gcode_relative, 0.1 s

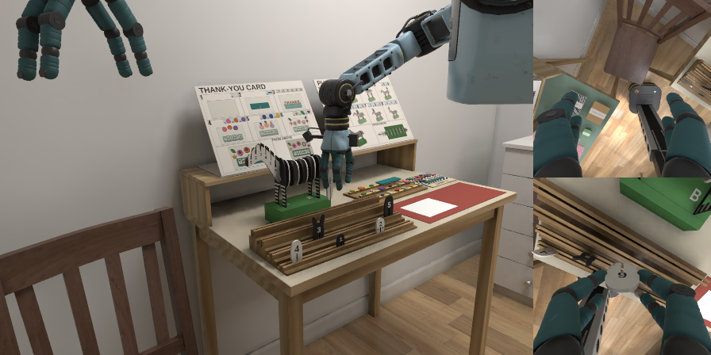R 375 -263 159, 0 1 -100, -4 -100 -1, 37, tips 19 -26 132, 19 27 132, -19 33 131, -19 -33 131. L 498 320 446, 0 0 -100, 0 -100 0, 112, tips 19 66 131, 19 -66 131, -19 -66 131, -19 66 131. Base. Camera 107 634 427, 45 -85 -26, -89 -45 -4

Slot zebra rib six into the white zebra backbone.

T1 G91 G1 X20.8 Y-7.0 Z14.3 A-0.2 B-0.4 C7.3 S22.5
